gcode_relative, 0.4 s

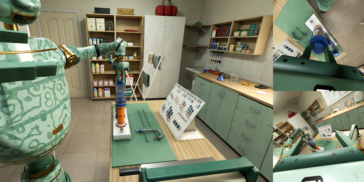R 358 -246 588, 45 89 -7, 82 -44 -36, 110. L 304 385 370, -1 2 -100, -83 56 2, 39. Base. Camera 578 -452 608, -19 93 -33, 98 21 2

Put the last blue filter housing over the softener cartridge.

T2 G91 G1 X-2.3 Y0.5 Z-33.8 A-0.4 B0.3 C0.0 S30.4
